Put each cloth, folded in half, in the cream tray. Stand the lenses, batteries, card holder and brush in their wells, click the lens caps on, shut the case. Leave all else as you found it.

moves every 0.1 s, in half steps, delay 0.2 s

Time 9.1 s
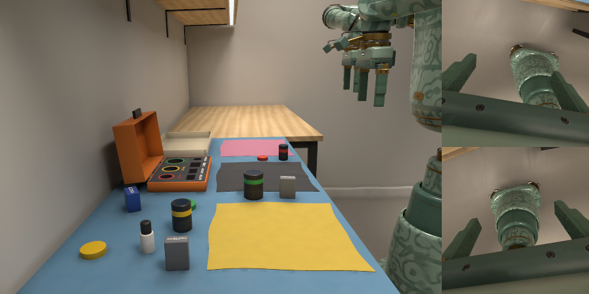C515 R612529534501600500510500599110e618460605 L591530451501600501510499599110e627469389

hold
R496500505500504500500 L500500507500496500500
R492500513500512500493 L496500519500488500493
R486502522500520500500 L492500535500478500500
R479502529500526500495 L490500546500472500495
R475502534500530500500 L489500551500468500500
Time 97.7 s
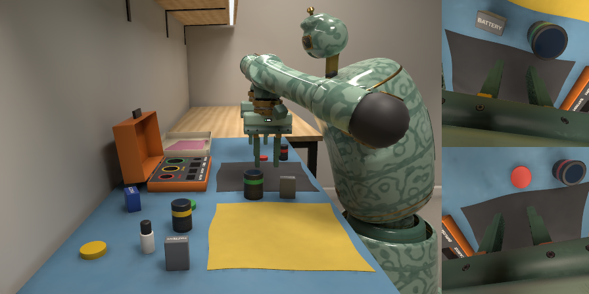C515 R528567498498600501600502495035e533506571 L527567442500600499400500505034e564528383

R506544498 L503540501
R504530499 L500526500
R503516501 L501512502
hold
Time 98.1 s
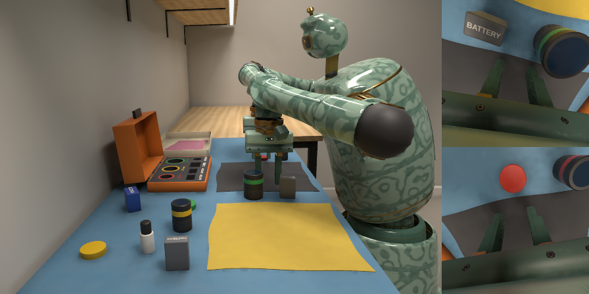C515 R530577497500600500600500494035e531513569 L527577441500600499400500505034e566532382

hold
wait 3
R498498501
hold
hold
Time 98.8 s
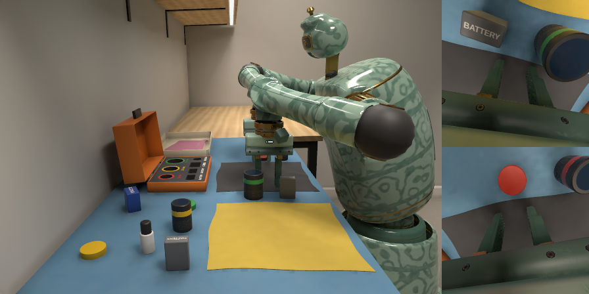C515 R530579497500600500600500495035e530514569 L527578442500600499400500505034e566533382

hold
R502504503 L500504500
R501508504 L500510500
R501512504 L501512502
R501510504 L501510502
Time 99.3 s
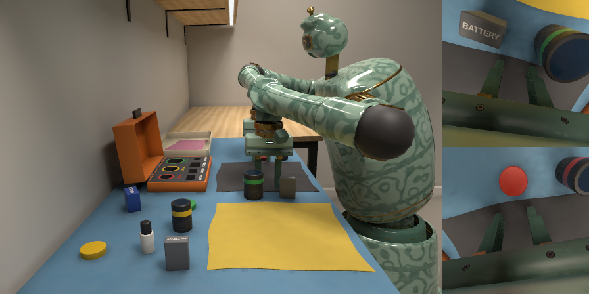C515 R530579497500600500600500495035e530514569 L527579442500600499400500505034e566533382

R502506503
R502502503500500500497 L501504502502500499500
hold
hold
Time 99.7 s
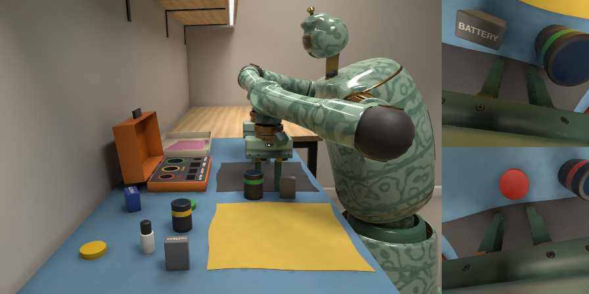C515 R530581498500600500600500494034e530516570 L527580442500600499400500505034e566533382

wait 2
R501502502500500500497 L500504500501500502497
R501502502500500500509
L501504502500500500497
L500504500500500500497
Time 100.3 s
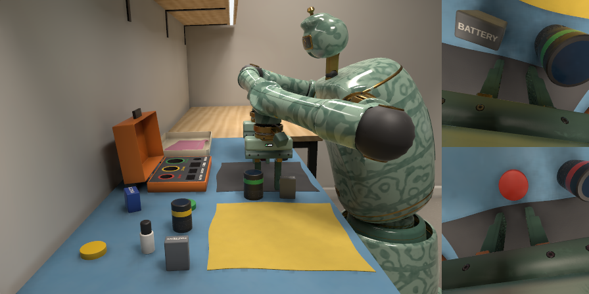C515 R530581498500600500600500494029e530516570 L527580442500600500400500505034e566533382

R500502500502500499497 L500504500500500500495
hold
R500502500500498500497
hold
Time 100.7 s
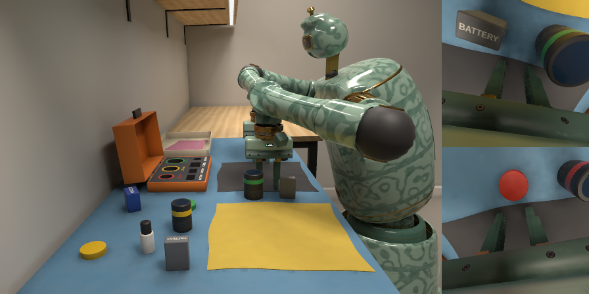C515 R530581498500600500600500494028e530516570 L527580442500600500400500505028e566533382

R501502502500500500497 L500504500501500502496
hold
hold
hold
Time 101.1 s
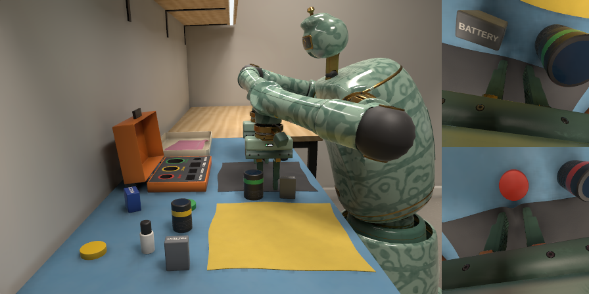C515 R530581498500600500600500495023e530516570 L527580442500600500400500505025e566533382

R500502500500500500497 L500504500498500501495
hold
hold
hold
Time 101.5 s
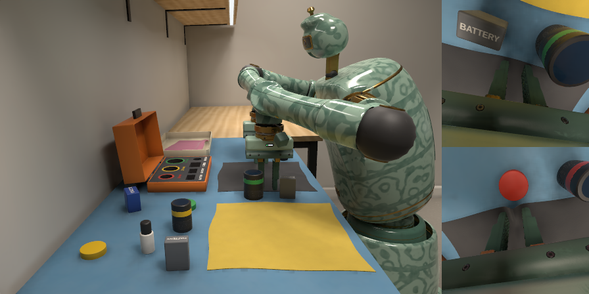C515 R530581498500600500600500494021e530516570 L528580442500600500400500505021e566533382

R500502500500500500496 L498504501500500500496
hold
hold
hold
R500504500500500500495 L500504500501500502496
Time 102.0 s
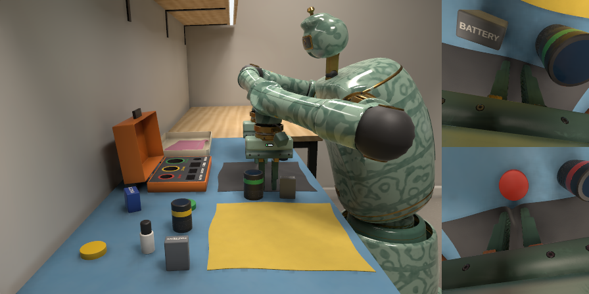C515 R530581498500600500600500494018e530516570 L528580442500600500400500505017e566533382

hold
hold
L497504499500500500497
R501504502502498499496 L497504499500500500496
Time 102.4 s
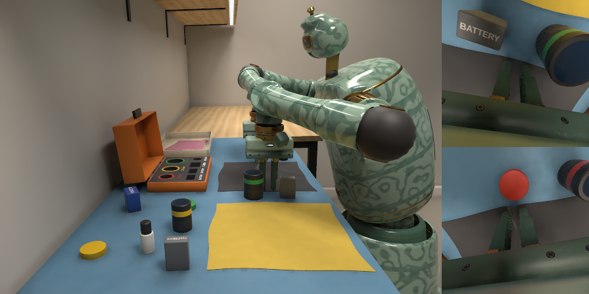C515 R530581498500600499600500494013e530516570 L528580442500600500400500505014e566533382

hold
R503504501 L500504500500500500497
hold
R503504501500500500497 L500504500500500500497
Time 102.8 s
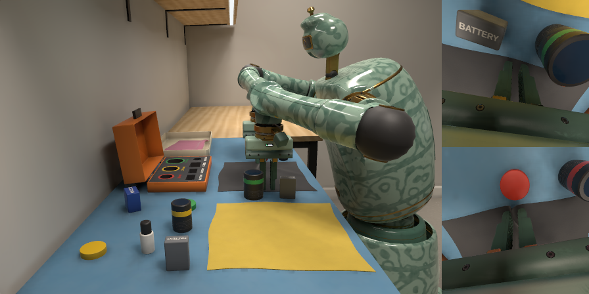C515 R530581498500600500600500495010e530515570 L527580442500600500400500505008e566533382

hold
L500504500500500500507
R501502502502500499495
L500504500500500500495
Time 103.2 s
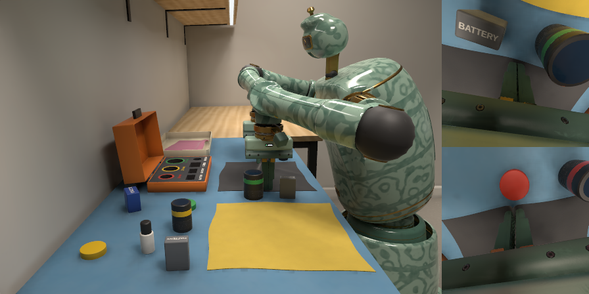C515 R530581498499600499600501495004e530516570 L527580442500600500400500505001e566533382

hold
hold
hold
hold
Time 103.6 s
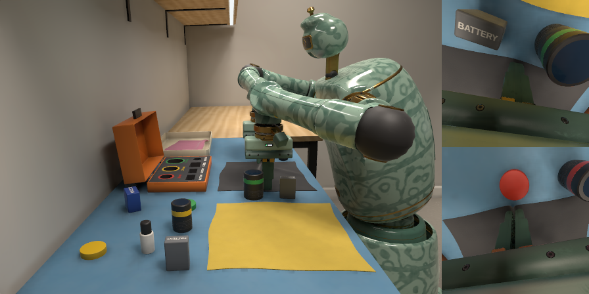C515 R530581498500600500600500495003e530515570 L527580442500600500400500505000e566533382

R501498502 L502498499
R501490502 L502492499500500500510
R503482501 L500488500500500500508
R503476501 L501484502500500500519
R502474499 L501486502
R501474497 L500490500498500501516
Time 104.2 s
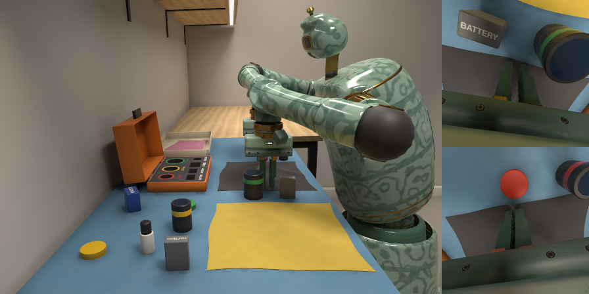C515 R530578498500600500600500495003e530514570 L527579442500600500400500505006e566533382

R501474497 L502492499
R501476497 L502494499500500500507
R501480497
R501486497 L500498500
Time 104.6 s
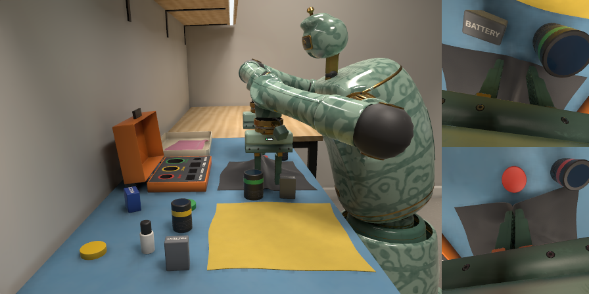C515 R530573498500600500600500495003e531511570 L527576442500600500400500505042e566532382

hold
R502498499
hold
hold
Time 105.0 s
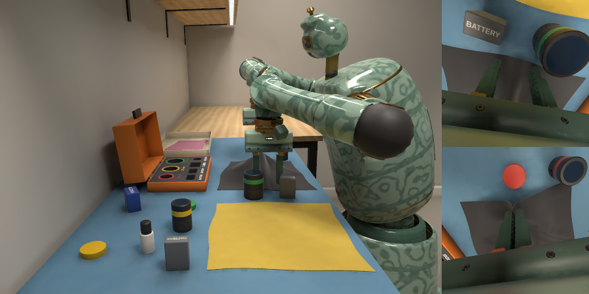C515 R530570497500600500600500495003e532509569 L527576442500600500400500505042e566532382

hold
L501508502
L501516502
L501520502
L501518504
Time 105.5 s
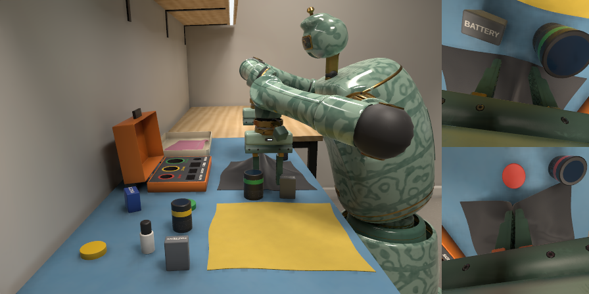C515 R530570497500600500600500495003e532509569 L527578442500600500400500505042e566532382

hold
L501502502
hold
hold
L501502502501500502497
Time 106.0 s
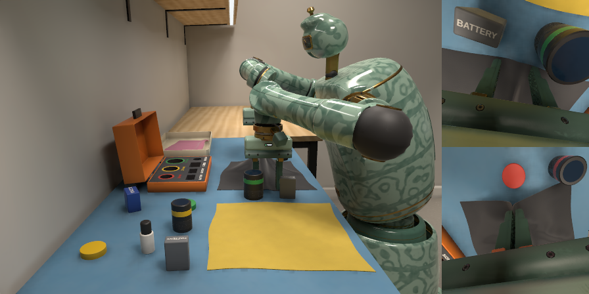C515 R530570497500600500600500495003e532509569 L527580442500600500400500505042e565533382

hold
L500502500500500500497
hold
L500502500501500502497
hold
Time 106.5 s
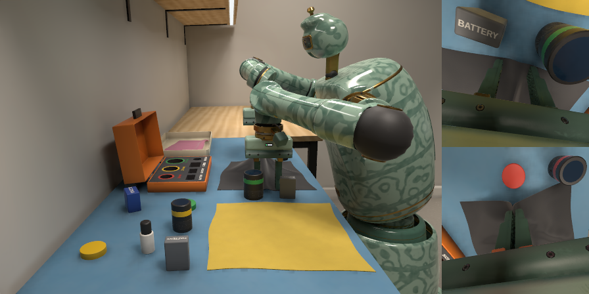C515 R530570497500600500600500495003e532509569 L527580442500600500400500505038e565533382

L500502500500500500496
hold
L500502500500500500496
hold
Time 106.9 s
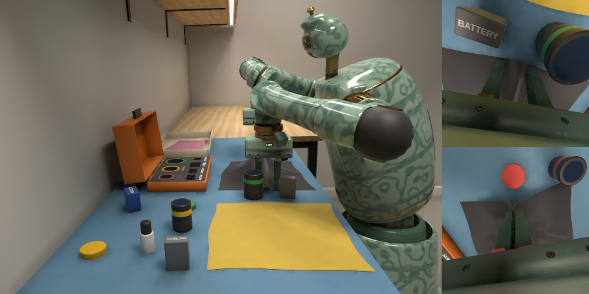C515 R530570497500600500600500495003e532509569 L527580442500600500400500505032e565533382

L500502500
hold
L500502500501500502496
hold
hold
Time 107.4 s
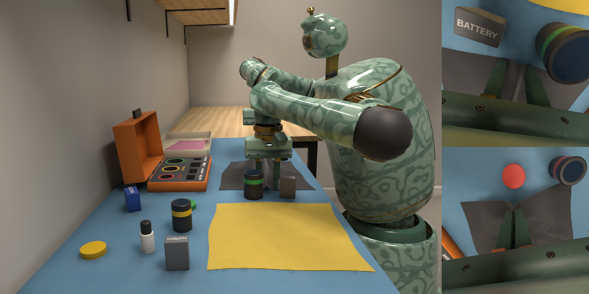C515 R530570497500600500600500495003e532509569 L527580442501600500400501505029e565533382

hold
L500502500498500501496
hold
L500502500500500500497
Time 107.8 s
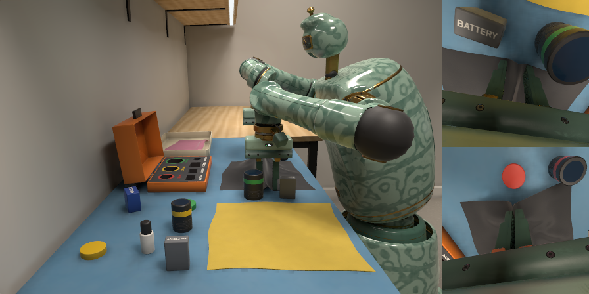C515 R530570497500600500600500495003e532509569 L527580442500600500400500505022e566533382

hold
L500502500500500500497
hold
L500502500501500502496
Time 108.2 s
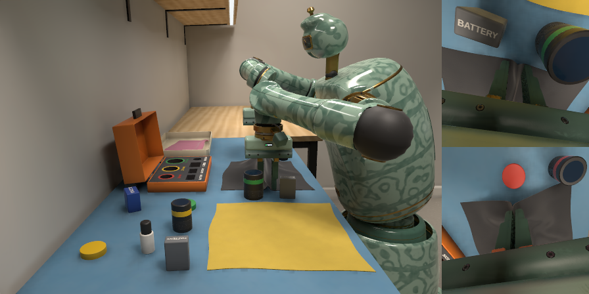C515 R530570497500600500600500495003e532509569 L527580442500600500400500505018e565533382

hold
L500502500500500500496
hold
hold
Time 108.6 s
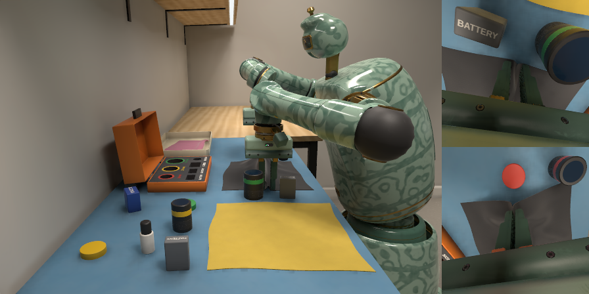C515 R530570497500600500600500495003e532509569 L527580442500600500400500505011e566533382

hold
L500502500498500501496
hold
L500502500500500500497
hold
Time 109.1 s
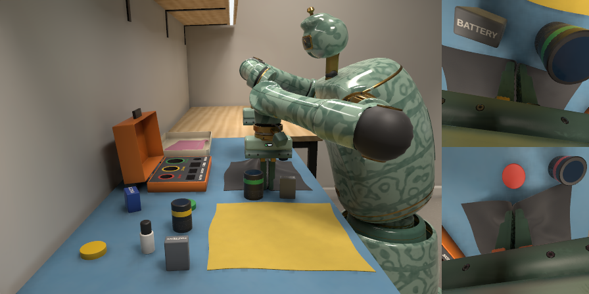C515 R530570497500600500600500495003e532509569 L527580442500600500400500505006e565533382

L502502499501500502504
L502502499501500502495
L500502500500500500500
hold
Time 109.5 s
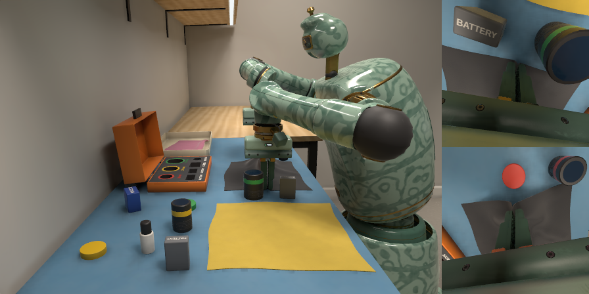C515 R530570497500600500600500495003e532509569 L527580442500600500400500505003e566533382

hold
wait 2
L502496499
L501490497
R500496500 L501480497
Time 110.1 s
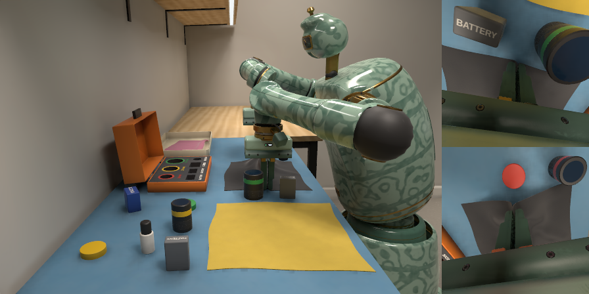C515 R530570497500600500600500495003e532509569 L527580442500600500400500505003e565533382

R503492501 L501472494
R503490501 L501468494
R500490500 L501466497
R500488500 L502464499
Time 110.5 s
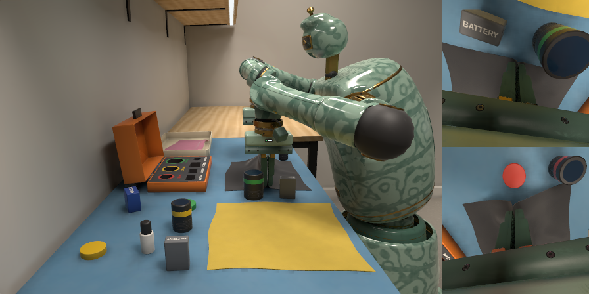C515 R530570497500600500600500495003e532509569 L527577442500600500400500506003e566533382

R500484500 L502462499
R500476500 L499456498
R500468500 L497452499
R497458499 L497448499
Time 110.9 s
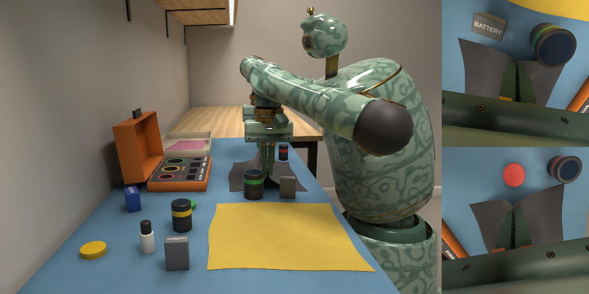C515 R530567497500600500600500495003e533508569 L527569441500600500400500506003e565531382

R496450501 L497444499
R494444502 L496444501e491468511
R493442500 L494444502498498501500
R491446501 L491448501
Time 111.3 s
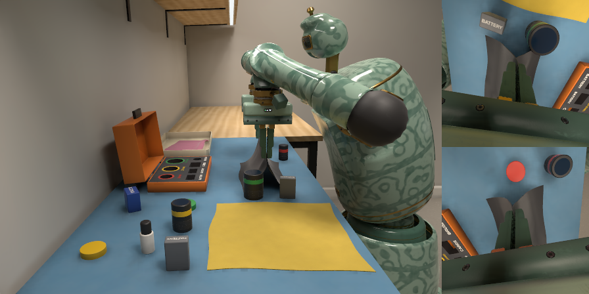C515 R529559497500600500600500495003e535503569 L526558441500600501400500506003e563527384

R490450502 L491454501
R488456511499500503500 L488460511
R484464523501500504500 L484464523501500504500
R477466548500498507500 L479466546500500507500
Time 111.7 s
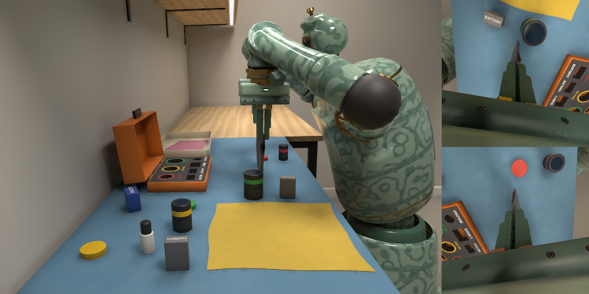C515 R527547497500600500600500495003e539497569 L524547441500600500400500505003e561520386

R471468567500498507500 L475468566498498508500
R469472582500500507500 L472472583500498507500
R470478587503500508500 L471480588501500509500
R472486585503498508500 L473488587501500509500
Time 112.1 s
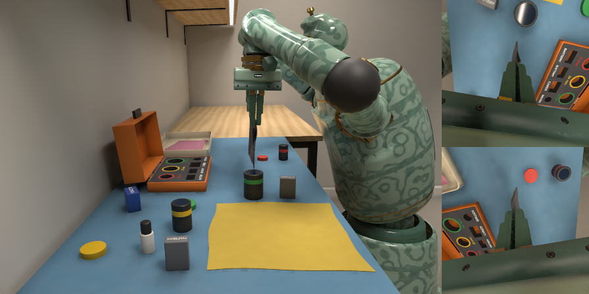C515 R522540506495600500600505495003e541493577 L520539450496600500400496505003e553513393

R472494583501498509500 L473494584502500510500
R474498586501500509500 L474498586502500510500
R476498592501502509500 L476500592502500510500
R479498600501500509500 L481500599502500510500
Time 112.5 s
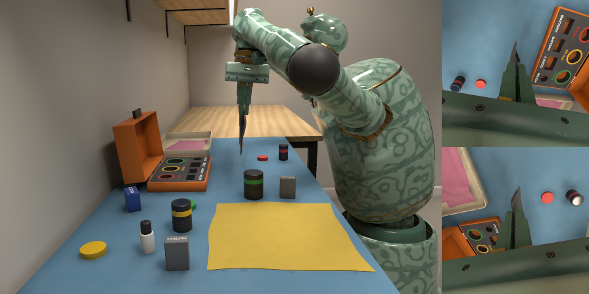C515 R515537525490599500599510496003e544491593 L514536469490600500401490504003e541507405

R480500601501500509500 L481502603502500510500
R480500601501500509500 L481502603501500509500
R480500601501500509500 L479502602502500510500
R480500597501500509500 L478502598502500510500
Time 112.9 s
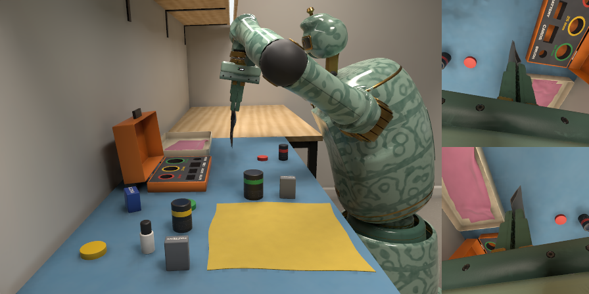C515 R510537546483599500598517496003e550494610 L509537489484599500401484504003e530503422

R477500589501500509500e529528556 L478502591502502510500
R475500580504502509500e523530547 L473502580502502510500
R471500571502502510500e523522537 L470502569501500512500
R467500554501500509500 L467500554501500512500
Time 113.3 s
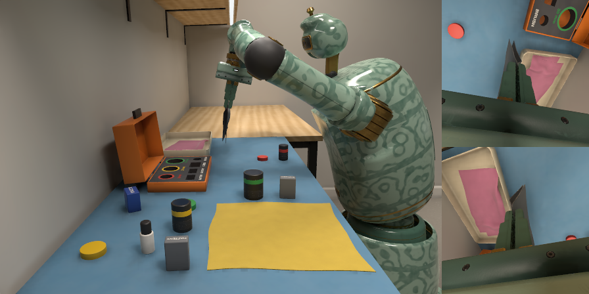C515 R506537566477597500597523496003e558498625 L504537510478597500403478504003e525501441

R464500539501500509500 L464500539502500510500
R457502522501500512500 L455502524501500512500
R451502510502500513500 L449502511502500513500
R445502504500500514500 L440502505501500516500
